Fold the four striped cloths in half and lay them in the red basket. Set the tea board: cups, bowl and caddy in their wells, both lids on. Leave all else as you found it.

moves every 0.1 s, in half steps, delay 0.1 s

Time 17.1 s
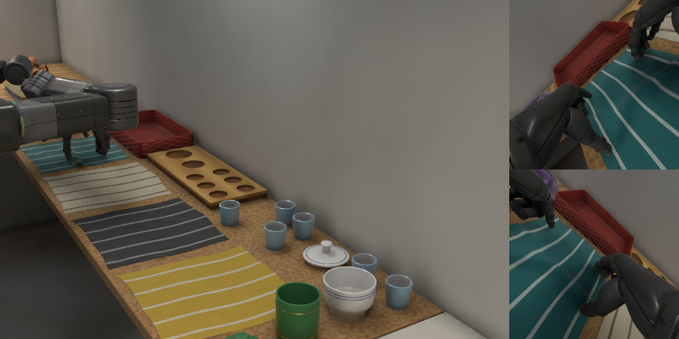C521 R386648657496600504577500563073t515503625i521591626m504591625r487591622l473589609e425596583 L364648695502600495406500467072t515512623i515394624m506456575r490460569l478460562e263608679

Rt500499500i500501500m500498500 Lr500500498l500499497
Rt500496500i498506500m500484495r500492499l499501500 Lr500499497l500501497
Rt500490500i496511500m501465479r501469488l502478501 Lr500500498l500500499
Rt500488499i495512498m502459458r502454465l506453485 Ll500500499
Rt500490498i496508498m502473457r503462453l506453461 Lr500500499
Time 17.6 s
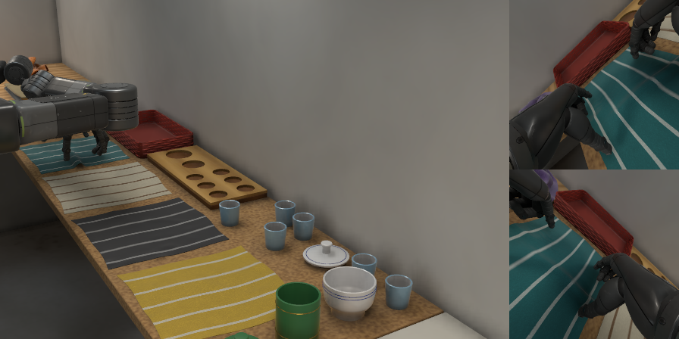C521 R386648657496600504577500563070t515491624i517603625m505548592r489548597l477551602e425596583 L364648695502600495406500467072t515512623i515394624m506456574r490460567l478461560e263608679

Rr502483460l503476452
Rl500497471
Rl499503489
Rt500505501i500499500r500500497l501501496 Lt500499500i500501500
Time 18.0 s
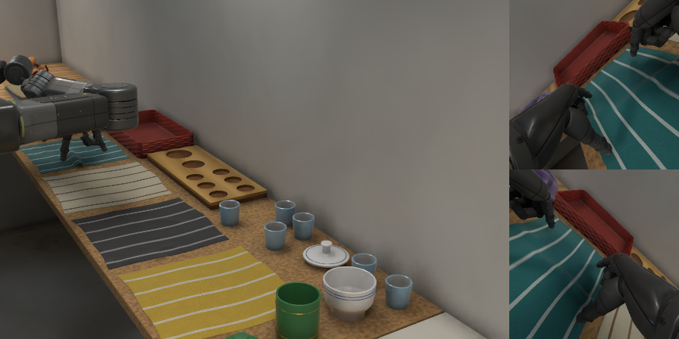C521 R386648657496600504577500563072t515488623i515606624m506544575r490540567l478539563e425596583 L364648695502600495406500467072t515512623i515394624m506456574r490460566l478461559e263608679

Rt500512502i500494502 L498498498t500494502i500506502
R501500496502502500500t500516501i500489501r500500499 L498498498500498500500t500489501i500511501
R501500496502504500500t500513500i500485501l500500499 L498500498498496500500t500485501i500515501
R501502496502506500500t500505500i500488500 L498502498498496500500i500512500
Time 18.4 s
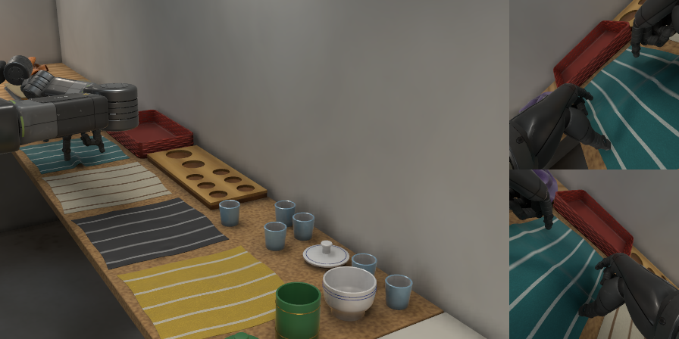C521 R387648657496600505578500563050t515504624i515593626m506544575r490540566l479539560e425597583 L364649695502600494406500466054t515501625i515407625m506456574r490460566l478461559e263608679

R498504498504506501500t500503500i500496500 L498502498498496500500t500496500i500504500
R498504498i500497500 L498502498498496500500t500496500i500503500
R498504498503504503500 L499502496498494500500t500495500i500505500m500500499
R501504496502506502500 L499502496498494498500t500501500i500501500m501500500
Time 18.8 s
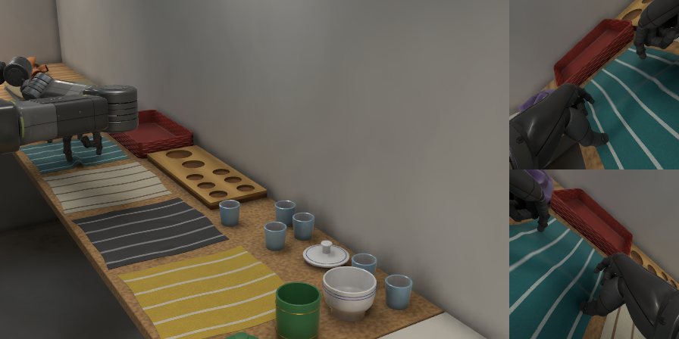C521 R386649657495600507580500560044t515506624i515587625m506544575r490540566l479539560e425598583 L364649695502600493407500463043t515493625i515414625m506456574r490460566l478461559e262608679

R501504496502506502500 L498502498497494497500t500500499i500502500
R500502498502506500500 L498502498i500499500
R500502498504504501500 L498502498498496500500t500499500
R498502498502504500500 L498502498498496500500m499500500
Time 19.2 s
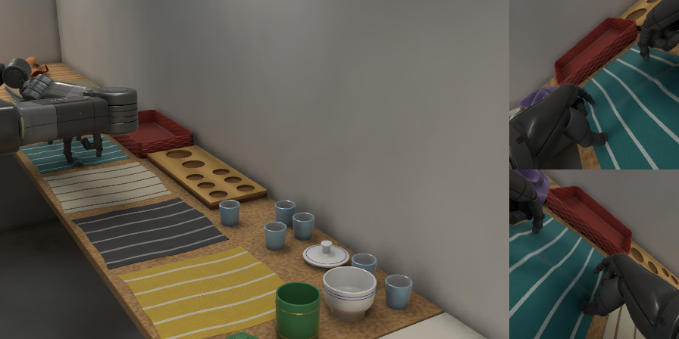C521 R386651657495599509582500557044t515507624i515587625m506544575r490540566l479539560e425599583 L363651695504600491408500460043t515494624i515414625m507456574r490460566l478461559e262608679

R501500496502502500500
hold
hold
R498498498
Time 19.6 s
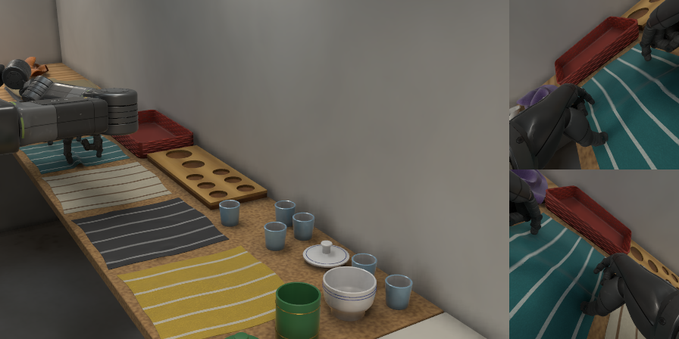C521 R386651657495599509583499556044t515507624i515587625m506544575r490540566l479539560e425599583 L363651695504599490409500459043t515493625i515414625m506456574r490460566l478461559e261609679

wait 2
R500502498 L501500496
R500504498 L501504496
R500506498 L501506496
R498506498 L501506496
R498508498 L501506496
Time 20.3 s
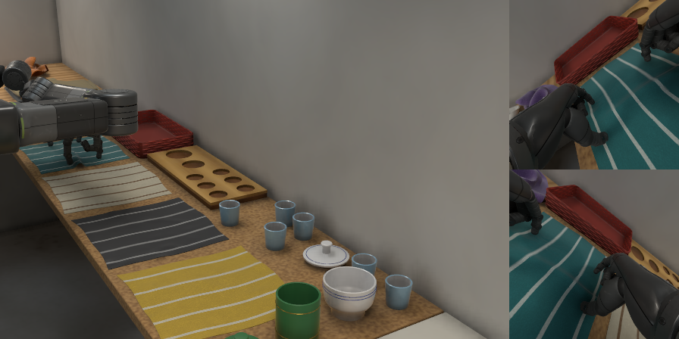C521 R386652657494599509583499556044t515507624i515587625m506544575r490540566l479539560e425599583 L363651695504599491409500459043t515494624i515414625m506456574r490460566l478461559e262609679

Lt500499500i500499500
L500508498t500499500
R500506498 Li500499500
hold
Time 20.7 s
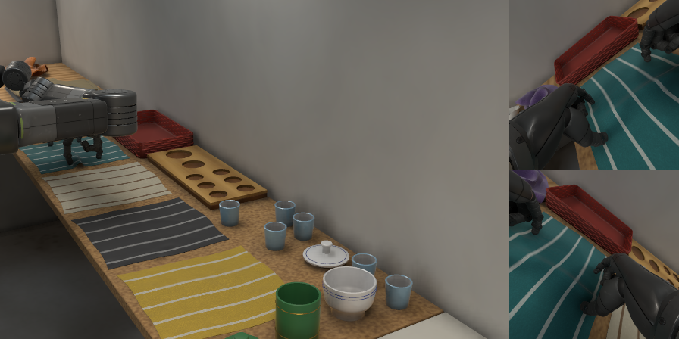C521 R386652657494599509583500556044t515507624i515586625m506544575r490540566l479539560e425600583 L363652695504599491409500459043t515494624i515414625m506456574r490460566l478461559e262609679

Lt500498500
L498506498i500498500
hold
Rt501501500
Lt500498500
Ri500499500 Li499500500
Rt500506500i500493500 Lt500493500i500506500
Rt500512500i500488500 Lt500488500i500512500
hold
Rt500502500i500499500 Lt501492500i501508500
R500504498t501514499i501488498m500500498r500501499l500500499 Lt501479497i502519497m500500497r500500497l501500498
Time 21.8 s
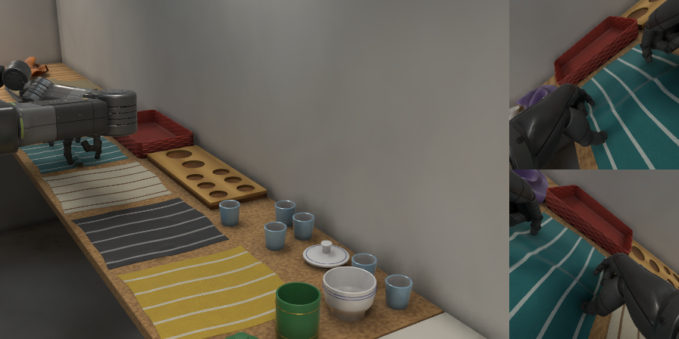C521 R386652657494599509583500556038t515509624i515581626m506544575r490540566l479539560e425600583 L363651695505599491409500459036t515489624i515420626m506456574r490460566l478461559e262609679

Rt502527496i503476495m500500497r500500497l500500497 Lt502468493i503530492
R500506498t503535493i504469492m500500497l501500497 Lt502466492i503530491m500500497r500500497l501500497
Rt503532492i503477493m500500497r500500497 L502504498t502474493i502518494m500500497r500500497
Rt499489503i497516505m500500502r500500502l500500502 Lt500494500i500503501m500500497r500500497l500500498
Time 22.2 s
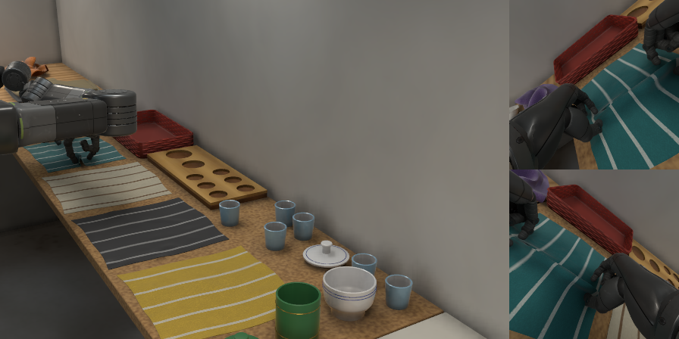C521 R386653657494599509583500556000t517538620i518552619m506544571r490540563l479539557e425600583 L363652695504599490409500459000t517462620i517447619m506456570r490460562l479460556e262609679

Rt498477505i496524506m500500502r500500502l500500502 Lt500498501i500499502m500500497r500500497l500500498
R499498496500500500500t498474505i497522505m500500502 L498498498t500497500i500501501m500500497r500500497l500500498
Rt498479502i498515502m500500501r500500502l500500501 Lt500495499i500504500m500500497l500499498
Rt498482501i499510501l500500501 Lt500495499i500505499m500500497r500499498l500499498
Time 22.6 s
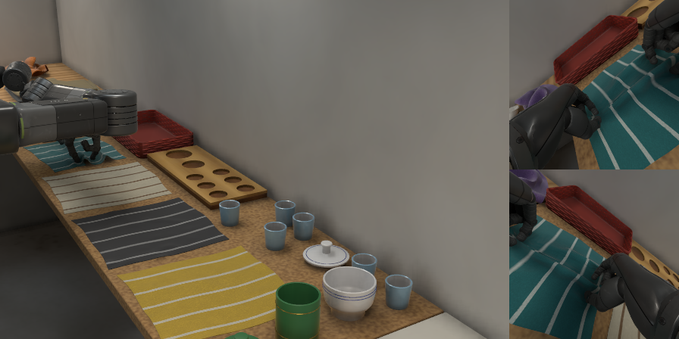C521 R386652658494599509583499556021t516522624i515573625m506544573r490540565l479539558e425599583 L363652695504599490409500459000t516461621i517446622m506456567r490460559l479460554e262609679

Rt498486500i499508500m500500501 Lt500494499i501506499m500500497r500499498l500499498
Rt498490500i499506500 Lt500495499i500505499m500499498l500499498
Rt498493500i499503500 Lt500498500i500502500r499499499
Rt498494500i499500500 Lt500500501i500500501
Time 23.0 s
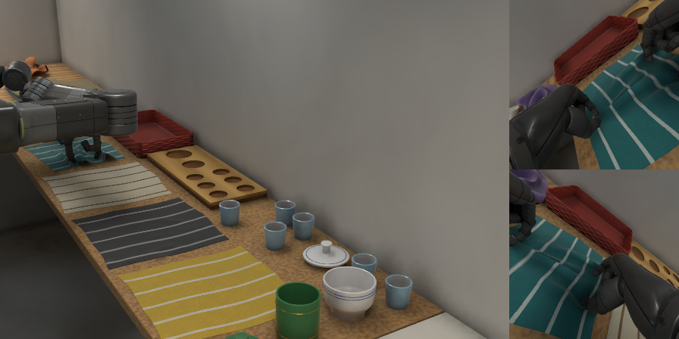C521 R386652658494599509583500556033t515514625i514580626m506544574r490540566l479539559e425599583 L363652695504599491409500459000t516462622i517446623m506456563r490459557l478459551e262609679

Rt498495500i500498500 Lm500500501r499498500l500500501
Rt498497500i500497500 Lt501491497i502509497m500500502r500499501
Rt498498500i500496500 L499504496t502480492i504519491
Rt498499500 Lt502476489i504524488m501500500
Ri500495499 Lm500500499r500499499l501500499
R499506496t498501500i501494499 Lt503475489
Ri501494499 Li505524487m500499499l500500499
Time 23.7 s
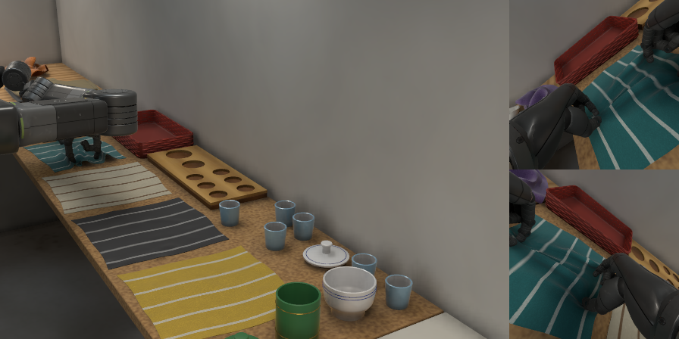C521 R386652658494599509583500556030t515515625i514576625m506544574r490540566l479539559e425599583 L363652695505599491409500459000t516461623i517446624m507456564r490457557l478459552e261609679

Rt497502500i500498500 Li504525487r500500499
L500506498t503474488m500500499
Rt498503500
hold
Rt497504500
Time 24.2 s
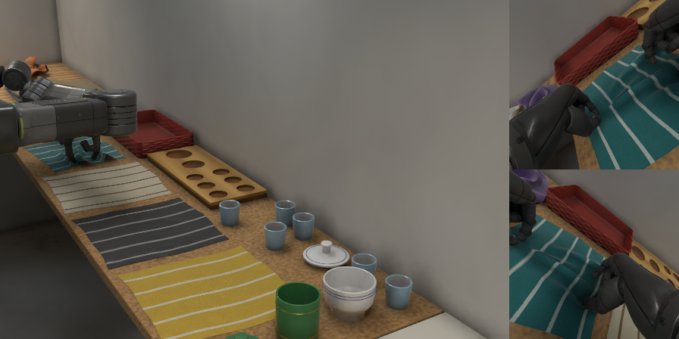C521 R386652657494599509583500556027t515517625i515574626m506544574r490540566l479539559e425600583 L363652695505599491409500459000t516461623i517446624m506455563r490457556l478459551e262609679

L498504498
Rt497505500i500500501
Rt498505500
hold
Rt498506499
R503504497
L501506496
Rt498505499i500500499
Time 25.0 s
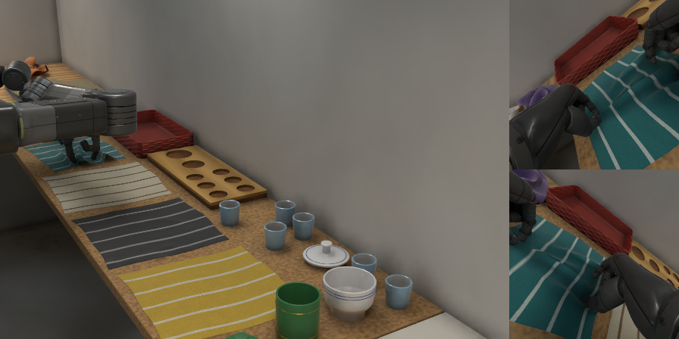C521 R386652657494599509583500556024t514520624i515574626m506544574r490540566l479539559e425599583 L364652695505599491409500459000t516461623i517446624m506455563r490457556l478459551e262609679

Rt499504499
R500504498i500501499 L498504498
hold
R502504498t500503500
Ri500500501
R502506498
hold
L498506498
R502504498t501503500
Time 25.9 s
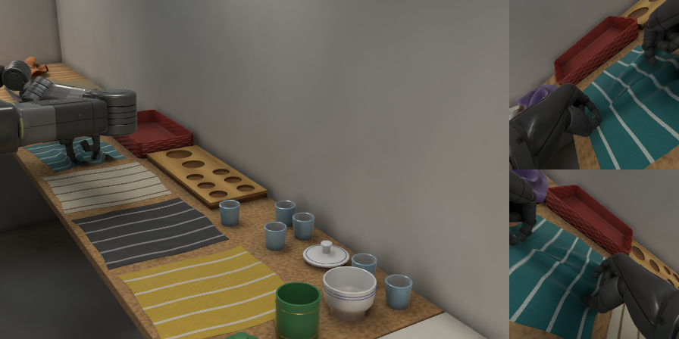C521 R386652657494599509583500556024t514520625i515574626m506544574r490540566l479539559e425599583 L363652695505599491409500459000t516461623i517446624m506455563r490457556l478459551e262609679

hold
Rt501502500
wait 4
Rt502502500
hold
Ri499501499
L499504496
hold
R500504498
Ri500499501
hold
Rt502502499 L500506498
hold
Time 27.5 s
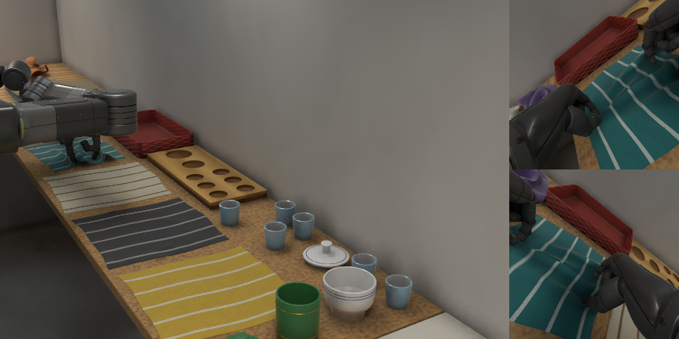C521 R386652657494599509583500556024t515520624i515574626m506544574r490540566l479539559e425599583 L363652695505599491409500459000t516461623i517446624m506455563r490457556l478459551e262609679

Ri501500500
Rt500499500 L498504498
R498506498t499498501
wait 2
Rt498497501
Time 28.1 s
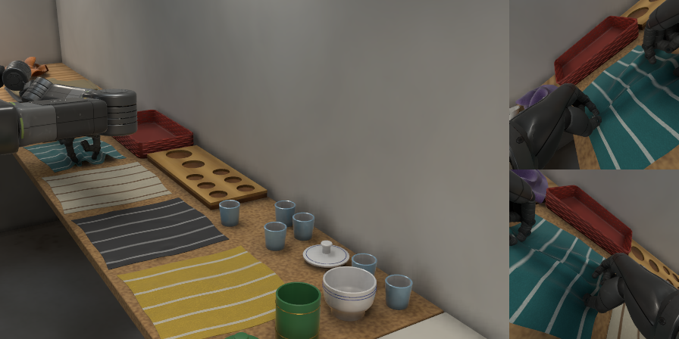C521 R386652658494599509583500556022t516522624i516574625m506544574r490540566l479539559e425599583 L363652695505599491409500459000t516461623i517446624m506455563r490457556l478459551e262609679

hold
R498504498
Rt498496500
Rt498495500i499501500
R499506496
hold
Rt498495501
Rt498494501
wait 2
Rt498493501
hold
Rt498492500
R499506496
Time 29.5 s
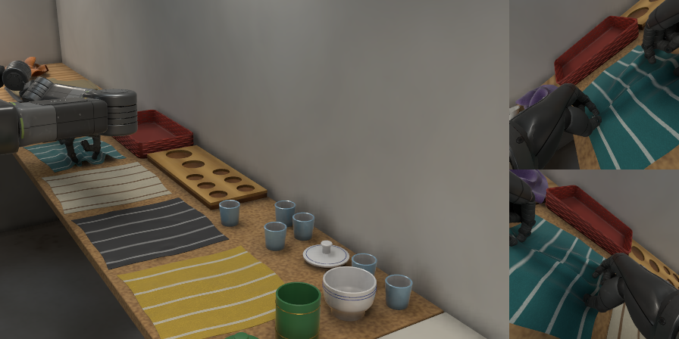C521 R386652658494599509583500556023t516521625i515575625m506544574r490540566l479539559e425599583 L363652695505599491409500459000t516461623i517446624m506455563r490457556l478459551e262609679

hold
hold
hold
Ri500499500
hold
hold
L499506496
Rt497495501
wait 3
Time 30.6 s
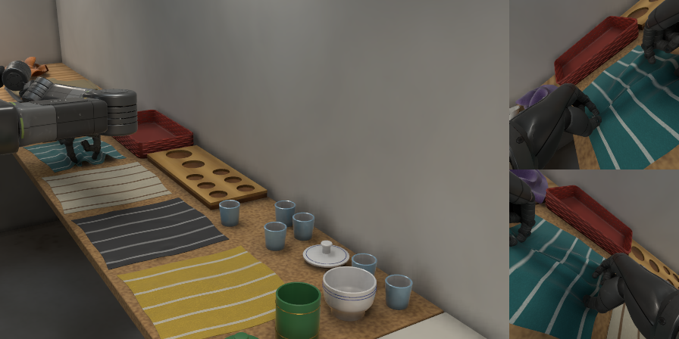C521 R386651658494599509583500556026t514518625i515574625m506544574r490540566l479539559e425599583 L363652695505599491409500459000t516461623i517446624m506455563r490457556l478459551e261609679

hold
hold
R498500498
R499502496
Rt498495500
Rt498497500
hold
Rt498497500
hold
hold
Rt499498500
hold
hold
hold
Rt499498500
Ri500501500
Rt499499500
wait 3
Rt499499500
hold
hold
Rt499495500i500504500
Ri500505500
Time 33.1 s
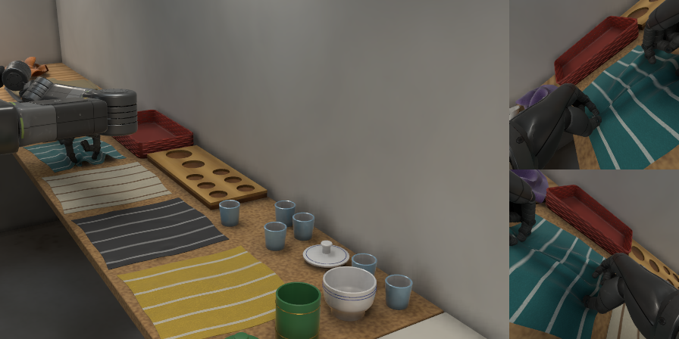C521 R386652657494599509583500556026t515519624i515575625m506544574r490540566l479539559e425599583 L363652695505599491409500459000t516461623i517446624m506455563r490457556l478459551e261609679

R498502498t499494500
Ri500503500
Rt499495500
R498504498t499495500
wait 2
Rt500500501i500498500
Rt500503500i500495500
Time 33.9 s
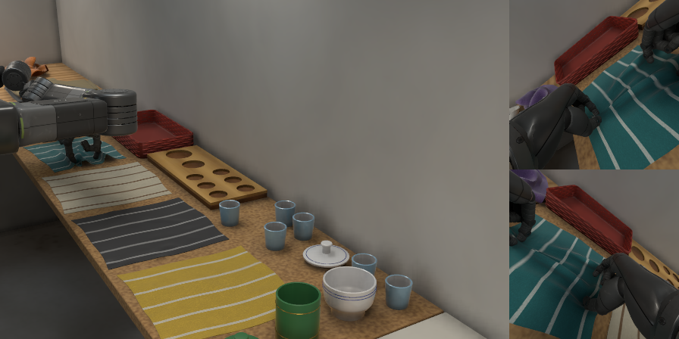C521 R386652658494599509583500556029t515517624i515578625m506544574r490540566l479539559e424599583 L363652695505599491409500459000t516461623i517446624m506455563r490457556l478459551e261609679

Rt501504500
Rt501504500i500495500
Ri500495500
R498506498t500504500
Rt500505500i500494500
hold
R501504496i500493500
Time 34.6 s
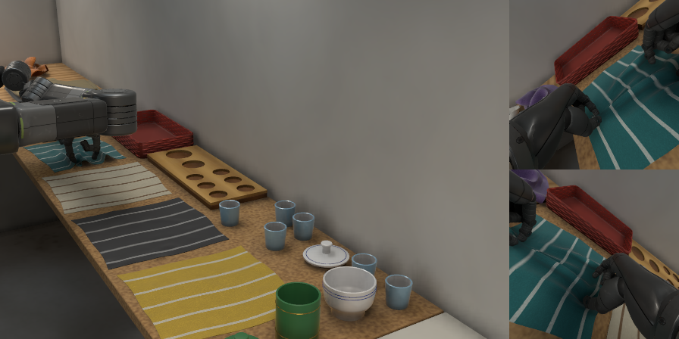C521 R386651657494599509583500556025t514519625i515574626m506544574r490540566l479539559e424599583 L363652695505599491409500459000t516461623i517446624m506455563r490457556l478459551e261609679

Rt501502500i501496499
Rt502514498i502485497m500500499r500500498l500500499
Rt502525494i503474492m500500497r500500497l501500497
R500506498t503533490i504471489r500500497
Rt502526490i503479491m500500497r500500497l501501497
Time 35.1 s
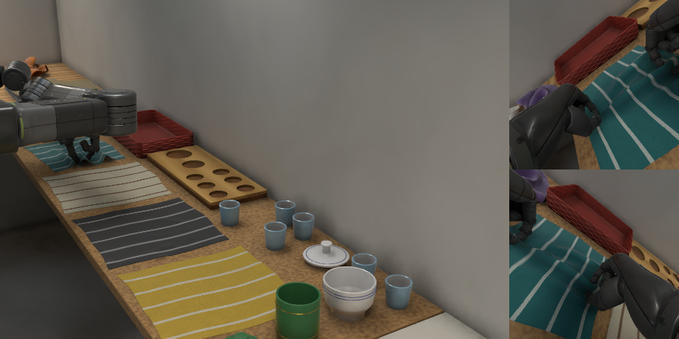C521 R386652657494599509583500556000t516537621i518552620m506544571r490540563l479539557e425600583 L363652695505599491409500459000t516461623i517446624m506455563r490457556l478459551e262609679

Rt502518493i503486495m500500497r500500497
Ri500486494m500500497r500500497l500500498
R500502498i494490495m500500497r500500497l500500498
R500504498t503517493i494490495m500500497l500500498
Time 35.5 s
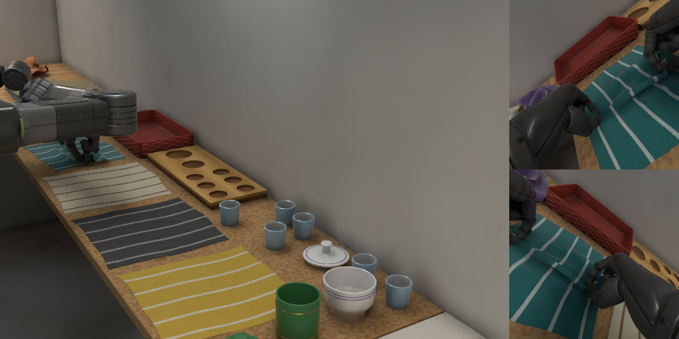C521 R386652657494599509583500556000t513540620i522551621m506544568r491540560l479540554e424600583 L363652695505599491409500459000t516461623i517446624m506455563r490457556l478459551e261609679

Rt505518493i499483492m500500497r500501497l500501498
Rt507519492i502481491m500500497l500501498
Rt506520492i501480490
R501506496t507521491i503480490m500501498r499501499l500501499
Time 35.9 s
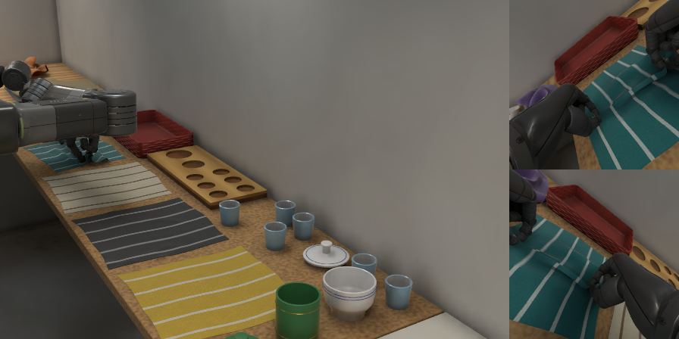C521 R386652658494599509583499556000t510540621i517551622m506544564r491541557l479541552e424600583 L363652695505599491409500459000t516461623i517446624m506455563r490457556l478459551e261609679

Rt508522491i504480490l500501499
Ri504479489r499501499
Rr500502499
Rt508523490i504478489
hold
Rt508524490
R499502494i504478488 L500500498
R498492491t508525489 L500490498
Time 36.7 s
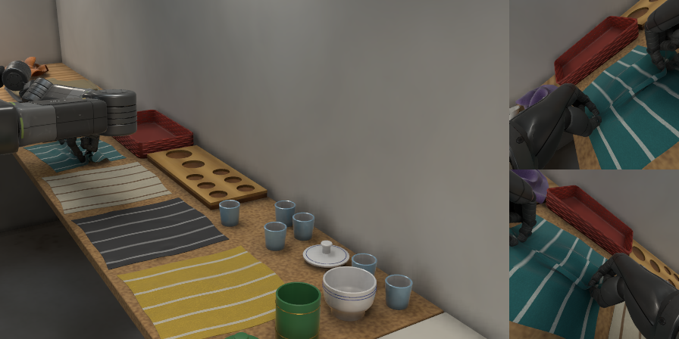C521 R386652658494599509583500556000t510540622i518550623m506545563r490543556l478542551e424600583 L363651695504599490409500459000t516461623i517446624m506455563r490457556l478459551e262609679

R498478491i504477487 L500476498
R497458493t508525489 L503458497i505526487
R497444493500500500500 L503446497i505526486
R497442493 L505442497
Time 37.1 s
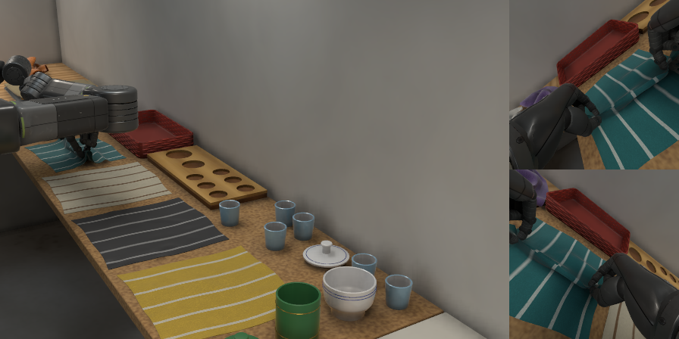C521 R386644657494599509583500556000t510540622i518550623m506545563r490543556l478542551e425596583 L364644695504599490409500459000t516461623i516446624m506455563r490457556l478459551e262607679

R501444496t508526489i504476487 L504444499t503473487i505526486
R502444498 L506444501
R502442498 L506444501500500502500
R503444497498500500500t509527488i505475486 L506444501
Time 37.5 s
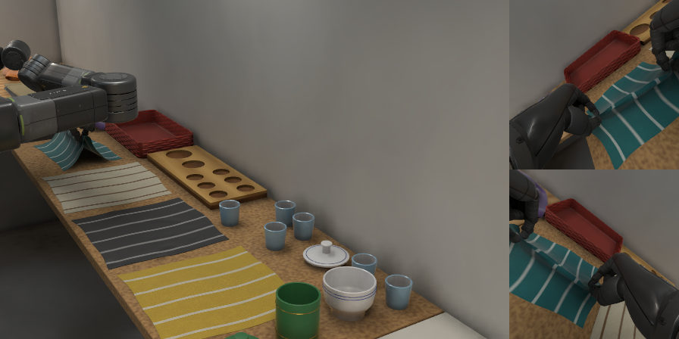C521 R386635657494599509583500556000t510540623i518550624m506545563r490543556l478542551e425590583 L365635695504599490409500459000t516461623i517446624m506455563r490457556l478459551e265605681

R504444499 L506444501
R506444499 L506444501
R506442501i505474486e497454497 L506444501
R508444502e497450493 L506442501
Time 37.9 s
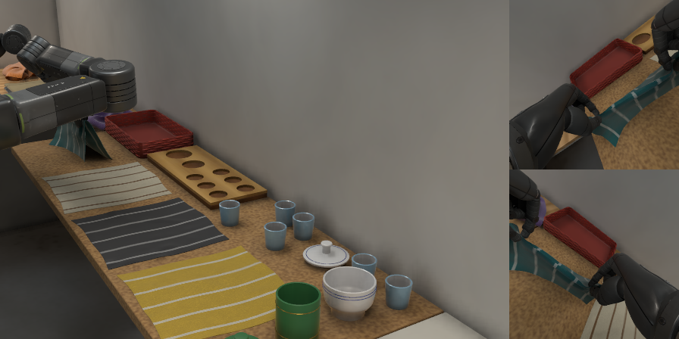C521 R387623657494600508583500556000t509540623i517549624m506545563r490543556l478542551e425583583 L366623696504599490409499459000t516461623i517446624m506455563r490457556l478459551e268602682

R508444502t509528487e497456493 L506442501
R510444502i505474485 L508442502
R510450502t509529487 L506450501
R508460502 L506458501
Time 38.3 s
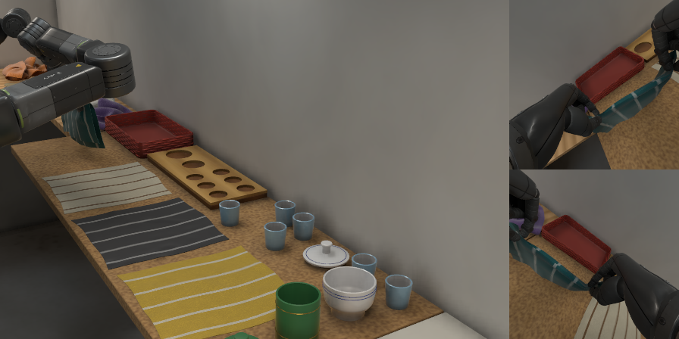C521 R389614658494600508583500556000t509540623i518549624m506545563r490543556l478542551e424575582 L367614697503599490409499459000t516461623i517446624m506455563r490457556l478459551e273598683

R504474499 L502472500
R502486498
hold
hold
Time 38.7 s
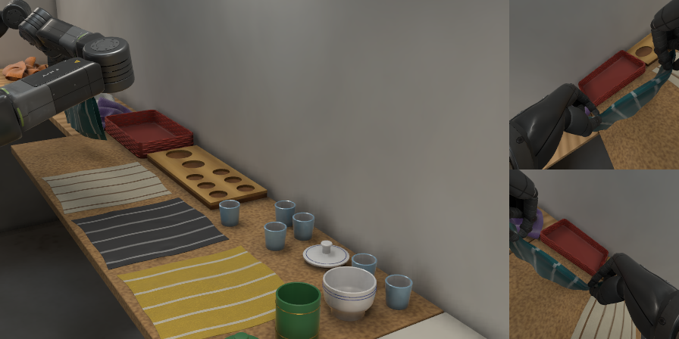C521 R389611658494600508583500556000t509540623i517549624m506545563r490543556l478542551e424573582 L367610697503599490409499459000t516461623i517446624m506455563r490457556l478459551e274597684

hold
hold
hold
hold
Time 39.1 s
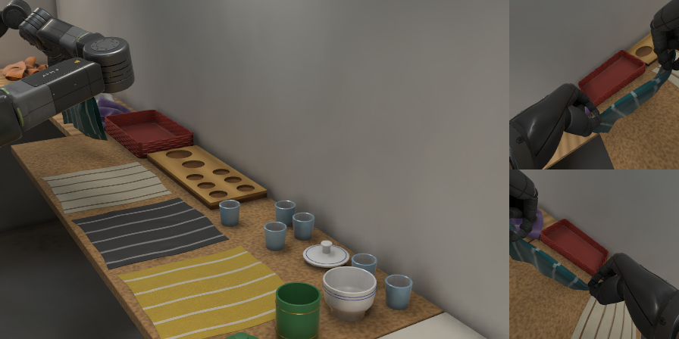C521 R389611658494600508583500556000t509540623i517549624m506545563r490543556l478542551e424574582 L367610697503599490409499459000t516461623i517446624m506455563r490457556l478459551e274597683

hold
hold
hold
hold
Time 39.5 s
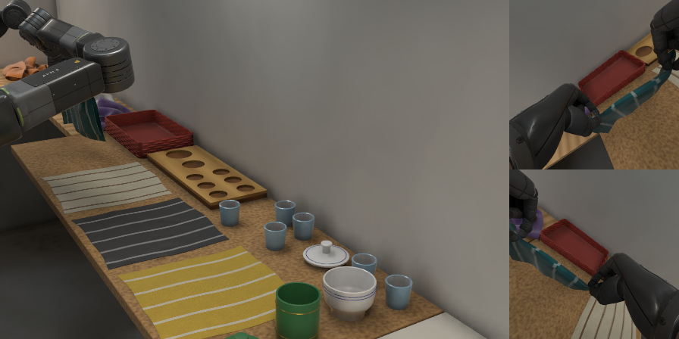C521 R389611658494600508583500556000t509540623i517549624m506545563r490543556l478542551e424574582 L367611697503599490409499459000t516461623i517446624m506455563r490457556l478459551e274597683

hold
hold
hold
hold
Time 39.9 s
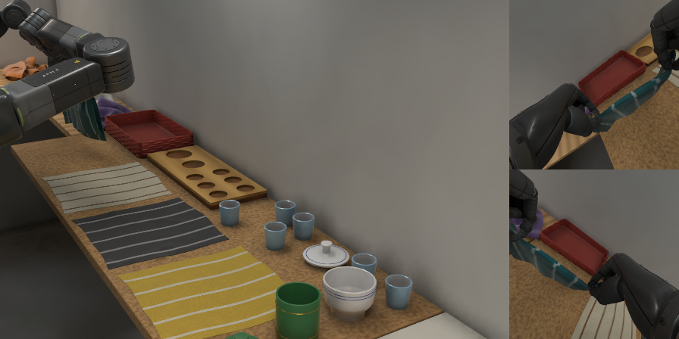C521 R389611658494600508583500556000t509540623i517549624m506545563r490543556l478542551e424574582 L367611697503599490409499459000t516461623i517446624m506455563r490457556l478459551e274597683

hold
hold
hold
hold
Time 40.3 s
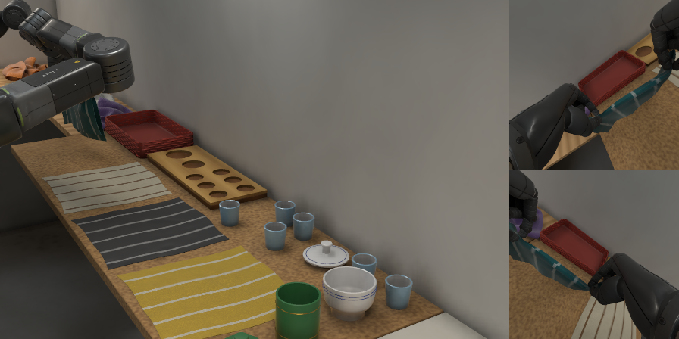C521 R389611658494600508583500556000t509540623i517549624m506545563r490543556l478542551e424574582 L367611697503599490409499459000t516461623i517446624m506455563r490457556l478459551e274597683

hold
R500496498 L502496498
R510490502502500498500 L510490502501500496500
R519484508505500495500 L521484507504500493500
R534476514508500492500 L534476514505500489500e522492503
R543472520509500488500 L543472520507500487500
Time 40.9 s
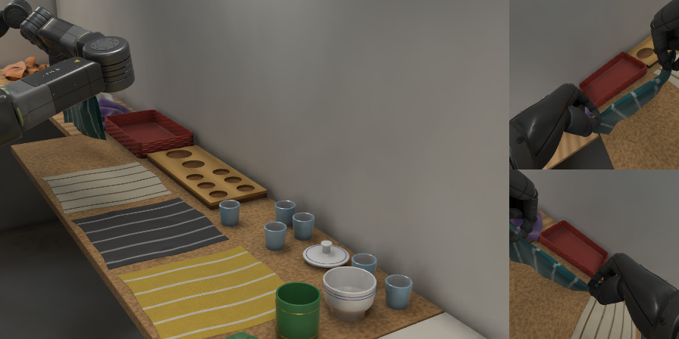C521 R391609660496599510583498556000t509540623i517549624m506545563r490543556l478542551e424572581 L370609699506599491409502459000t516461623i517446624m506455563r490457556l478459551e276597684

R550468524509500488500 L548470523507500485500
R548472525509500488500 L548472523507500485500
R550476524511500486500 L548476523507500485500
R548482523511500486500 L548482525507500485500
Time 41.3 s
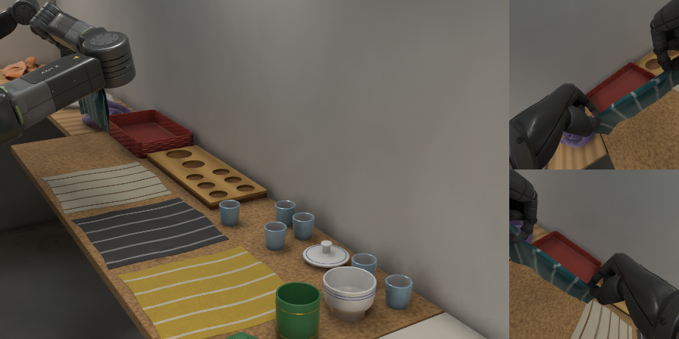C521 R403603666506599516582486556000t509540623i518549624m506545563r490543556l478542551e425570579 L381603705517599496410514459000t516461623i517446624m506455563r490457556l478459551e283596684

R550488524511500488500t509529486 L550488524507500485500
R552494524509500488500 L552494526507500485500
R553496526509500486500 L553498526507500485500
R553498526509500486500 L553498526508500483500
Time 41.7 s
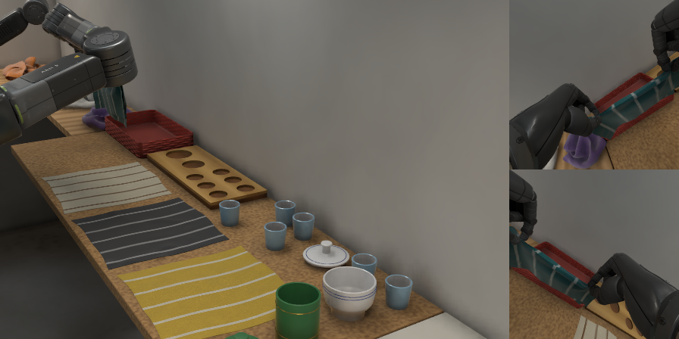C521 R413602672514596522580476555000t509540623i518549624m506545563r490543556l478542551e426570578 L391602710526597500411524461000t516461623i517446624m506455563r490457556l478459551e290597684

R553500526511500486500i505474485 L553498526508500483500
R553500526511500486500 L553500528508500483500e535506498
R553502526509500488500 L555500527507500485500
R555500527509500488500 L555500529507498485500
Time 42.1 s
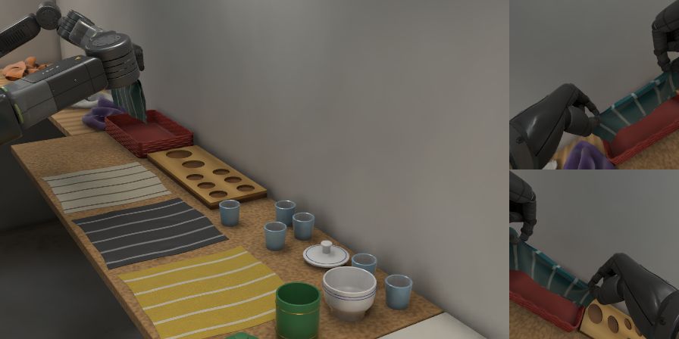C521 R424602678522593528577465553000t509540623i518548624m506545563r490543556l478542551e426572578 L402602717536593505414535462000t516461623i517446624m506455563r490457556l478459551e296598684

R553502526509500488500 L553502526507500487500
R552500526509500488500 L552504526505500487500
R550504524508500490500 L548502523505500487500
R548506523508500490500 L548506523505498489500
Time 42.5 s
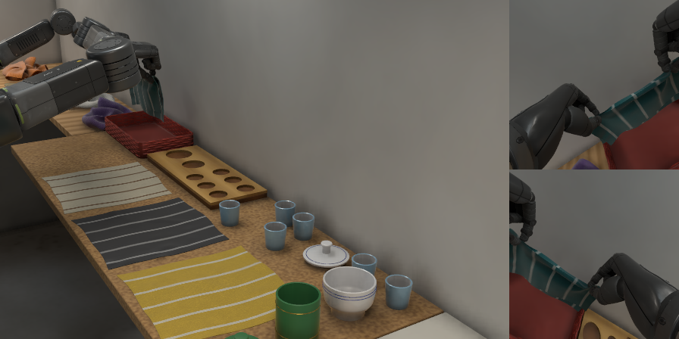C521 R435603684529590533574457551000t509540623i518548624m506545563r490543556l478542551e426574579 L413603722544590508418543464000t516461623i517446624m506455563r490457556l478459551e305600682

R548518523506500491500 L548516523506498491500
R546528523506500491500 L548528523506500491500
R539542517 L539540519504500493500
R528550512505500497500 L526548512503500495500
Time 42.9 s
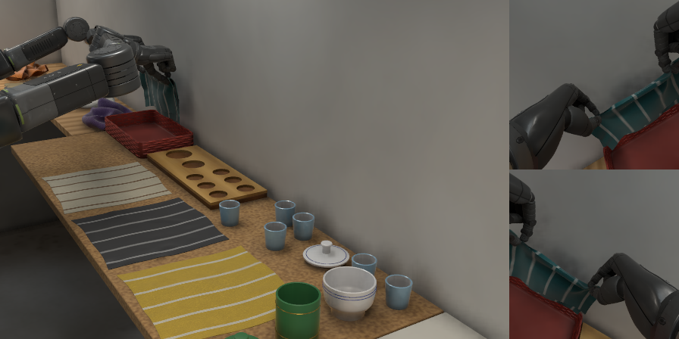C521 R443607688534587536572452550000t509540623i518548624m506545563r490543556l478542551e426578581 L421607727548587510420548465000t516461623i517446624m506455563r490457556l478459551e314602680

R513554505 L513554505
R504554499502500498500 L504554499
R498546498 L498548498
R499536496 L499536496
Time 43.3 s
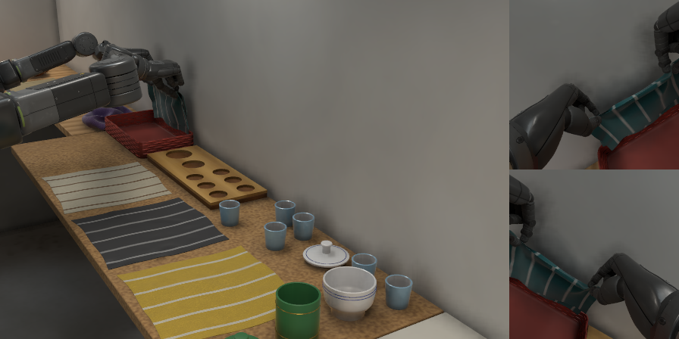C521 R445618690535586537572450549000t509540623i518548624m506545563r490543556l478542551e426584581 L424618729549586511421550465000t516461623i517446624m506455563r490457556l478459551e315608678

R498520498 L498520498
hold
R501498496
L499496496
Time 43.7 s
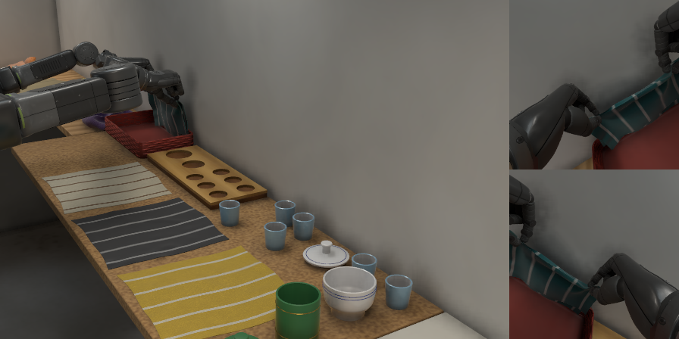C521 R445622690535586537572450549000t509540623i518548624m506545563r490543556l478542551e426586581 L424622729550586511421550465000t516461623i517446624m506455563r490457556l478459551e314609678

hold
hold
hold
hold
